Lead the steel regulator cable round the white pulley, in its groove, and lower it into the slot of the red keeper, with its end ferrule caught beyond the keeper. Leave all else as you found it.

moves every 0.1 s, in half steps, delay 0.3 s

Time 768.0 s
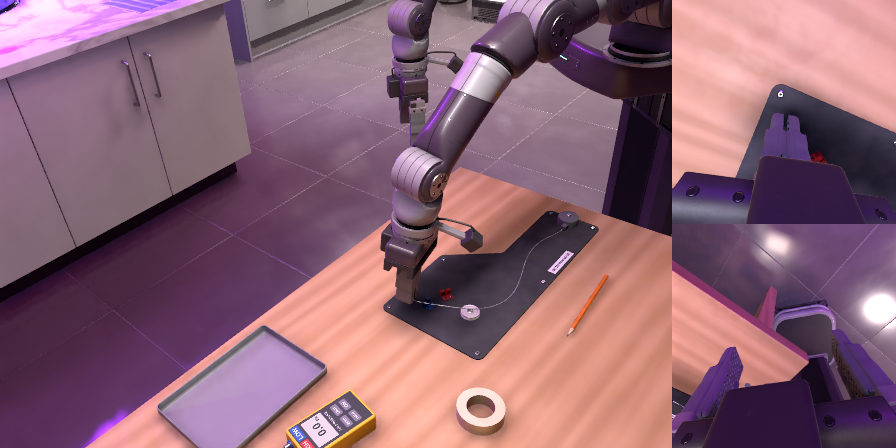C536 R527651537501600501489499599094e565544568 L514673437491599504552501585003e565576470

L530498530499538496500
L531498527499538496500
L532498523499536498500
L531498521499534498500
L530498517499530498500
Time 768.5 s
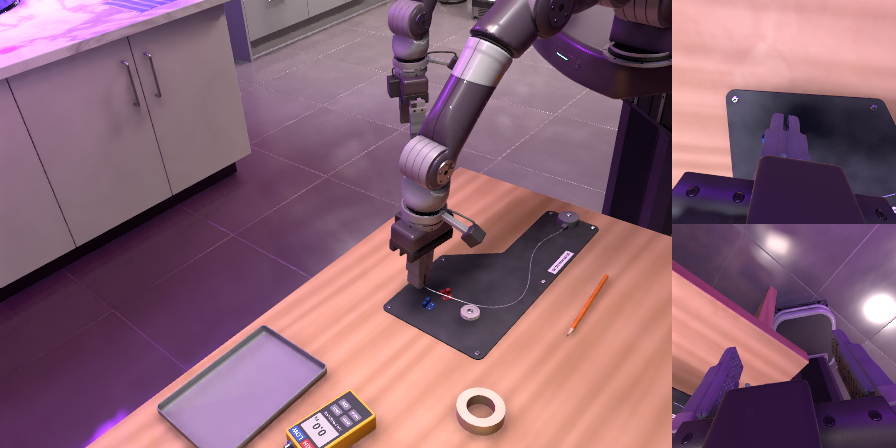C536 R527651537501600501489499599094e565544568 L520673445494600505576501565003e565568473

L524496513500526500500
L513496508500514500500
L506498504
hold
hold
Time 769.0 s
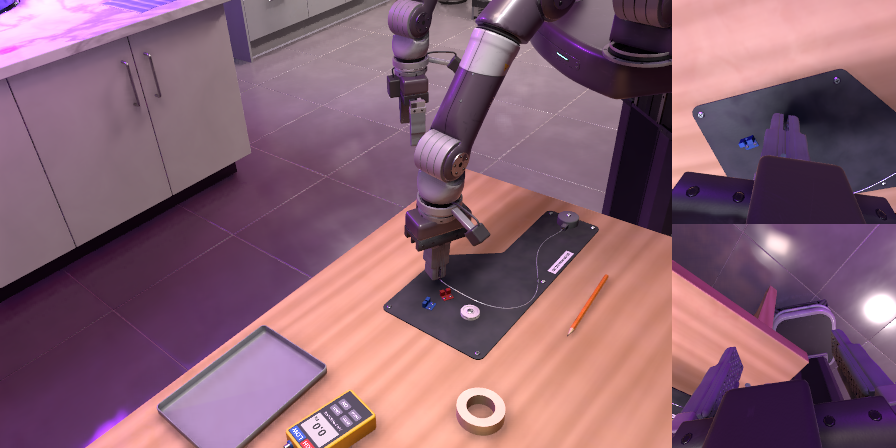C536 R527651537501600501489499599094e565544568 L528673450497600506593500536003e567563474

hold
hold
L502482495501490502500
L502468489503480501500
L502462476505472502500
L502464463505466502500
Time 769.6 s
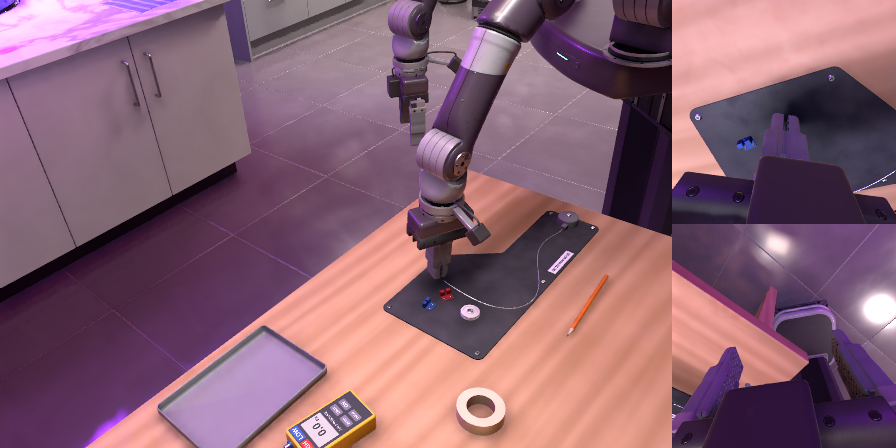C536 R527651537501600501489499599094e565544568 L529673450498600506594500535003e567563474

L500472453505464502500
L501480449505464502500
L502488446504464505500
L499492445504464505500
L500496447504464505500
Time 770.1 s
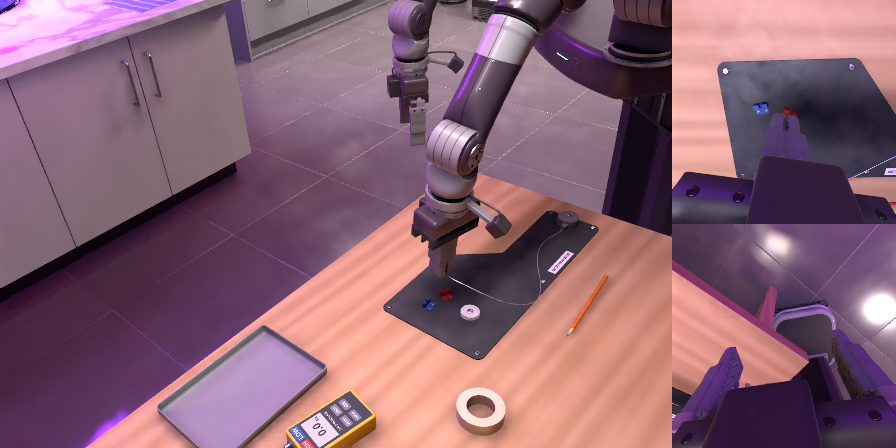C536 R527651537501600501489499599094e565544568 L528665440493599509579500561003e571559470

L499498445501464504500
L497506446499464504500
L495514446499464504500
L491520450499464504500
L487528458497464503500
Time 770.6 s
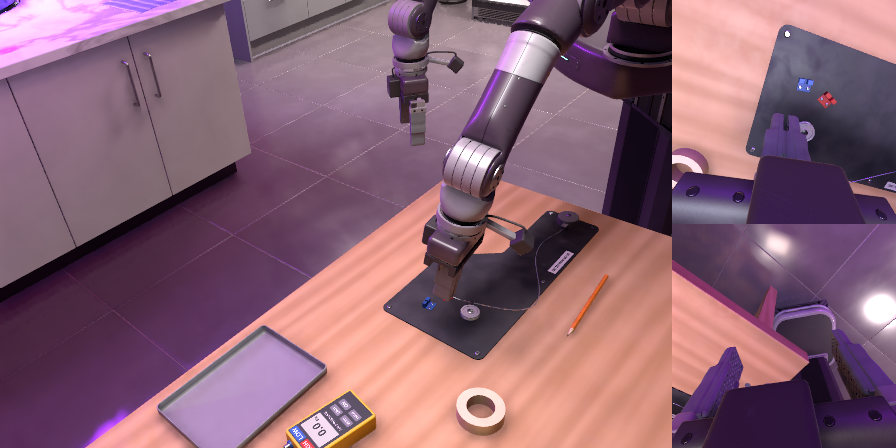C536 R527651537501600501489500599094e565544568 L528664425487599509554499584003e574566462

L481536471494464502500
L475538484492464503500
L468534499494466502500
L464526513496470501500
L466514525496482501500
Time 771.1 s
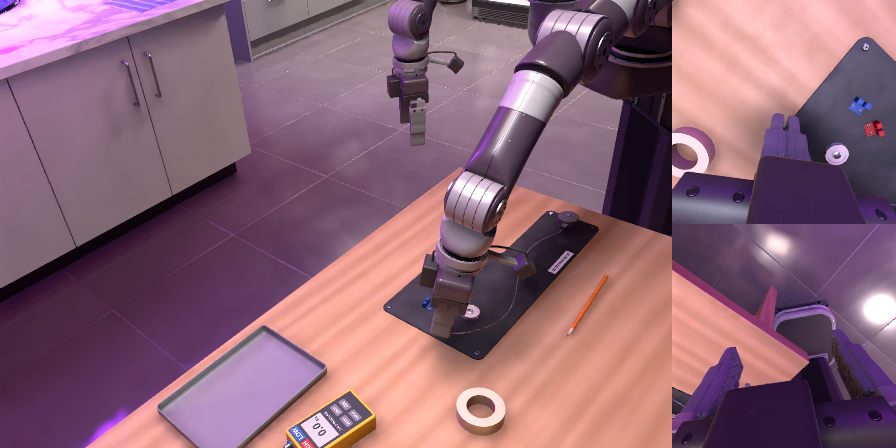C536 R527651537501600501489499599094e565544568 L524672413483598502523502597003e575581458

L472504534
L478498540502500499500
L481498541
L486498539504500501500
L491498533506500500500
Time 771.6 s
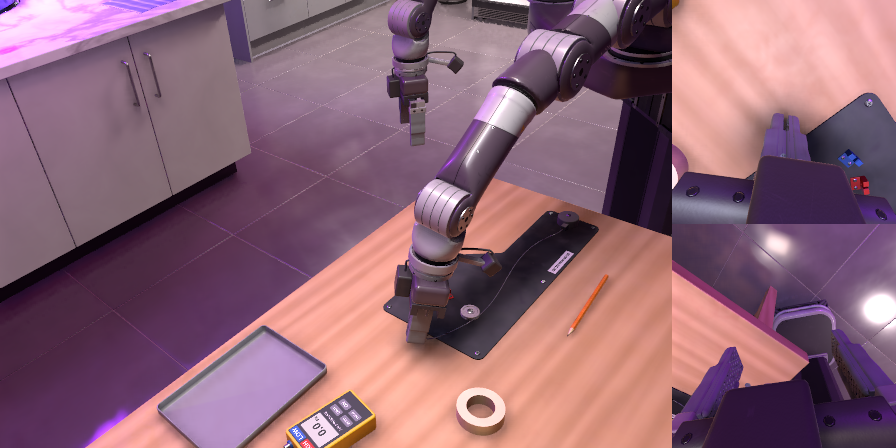C536 R527651537501600501489499599094e565544568 L515678418482598497505504600003e570589462

L496496518
hold
hold
hold
L502490516499514498500
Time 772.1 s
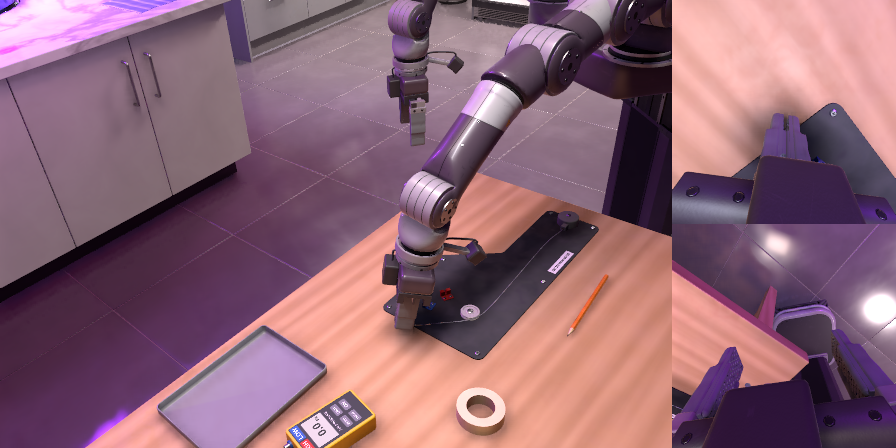C536 R527651537501600501489499599094e565544568 L512678425483599500505501600003e568588465

L502484529501526497500
L505482537501532496500
L507484538500534494500
L511486536498534494500
L514490538498536494500
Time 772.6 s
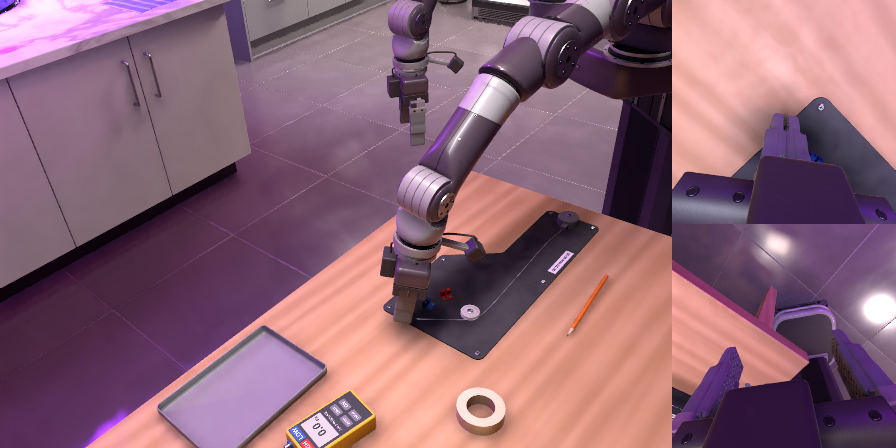C536 R527651537501600501489499599094e565544568 L512676428485599503518500598003e567585466

L515492537499536496500
L517496534499536496500
L519496534499536496500
L520498533499536496500
L522498530499536496500
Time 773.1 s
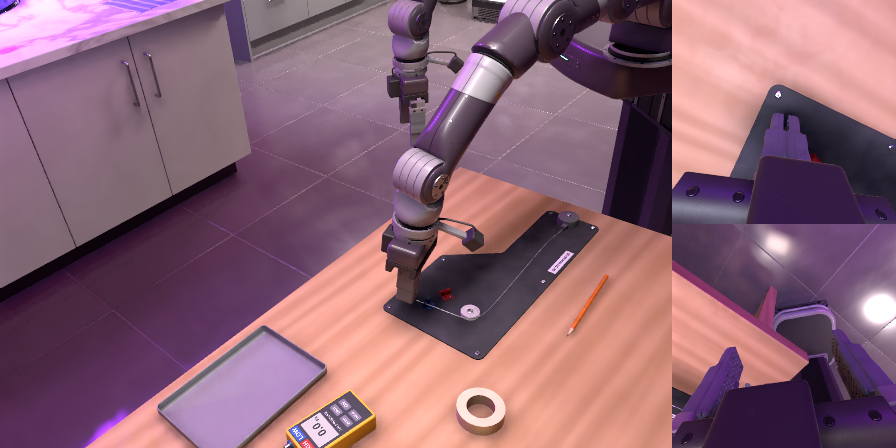C536 R527651537501600501489499599094e565544568 L515674438490599505548501587003e565577469

L523498528499534498500
L526496525499534498500
L527496522497536499500
L527498522497536499500
L529498521499534498500
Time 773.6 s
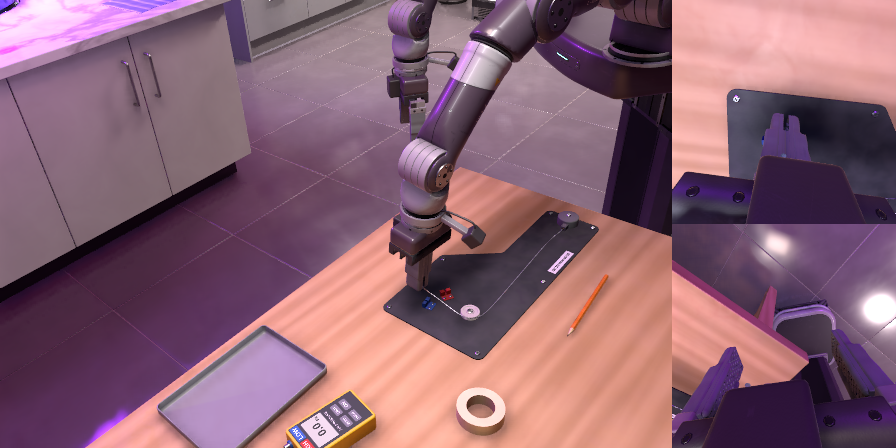C536 R527651537501600501489499599094e565544568 L520674445494600506575500567003e565570472

L527498516499532498500
L524498513500528500500
L513496508500516500500
hold
L501498504
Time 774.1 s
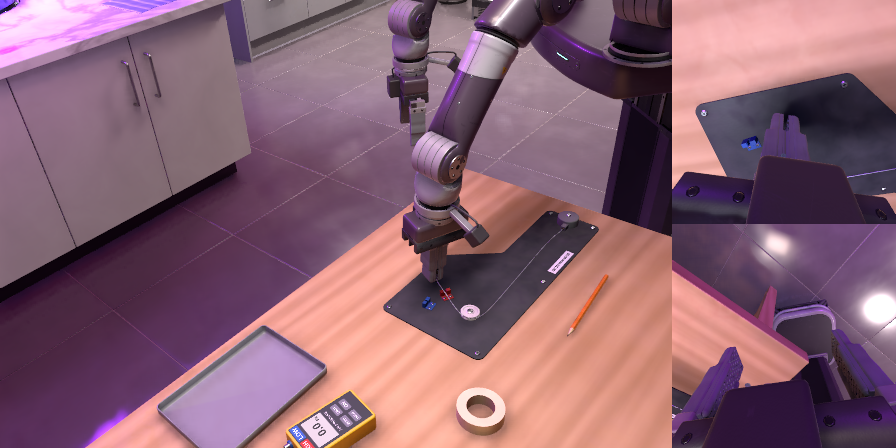C536 R527651537501600501489499599094e565544568 L527674449497600506592500539003e566565474

hold
hold
L506498504
L508500505
L506502506
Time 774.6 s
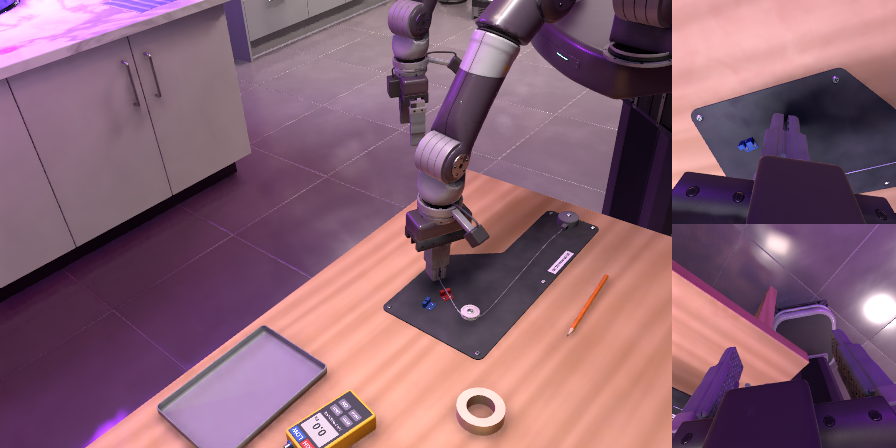C536 R527651537501600501489499599094e565544568 L528674450498600506594500535003e567564474

L504504505
L502506506
L501508504
L501508504
L501506504
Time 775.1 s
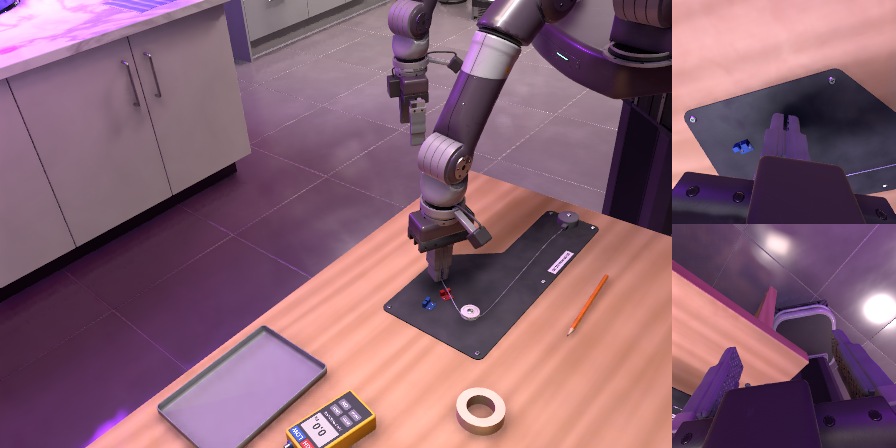C536 R527651537501600501489499599094e565544568 L529675451498600506594500535003e567564474

L501504504
L503504501
L503502497
L502498495
L504496492
